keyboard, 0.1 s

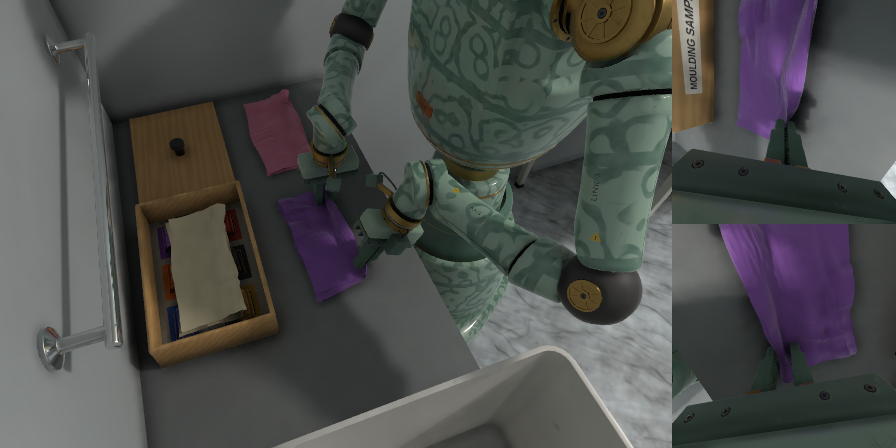R -27 768 632, -8 100 -2, -94 -8 -32, 18. L 45 759 468, -46 87 -16, 83 49 28, 2. Base. Camera 782, 0 81 59, 100 1 0

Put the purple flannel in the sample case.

R> a1 j1 x5 L> x2
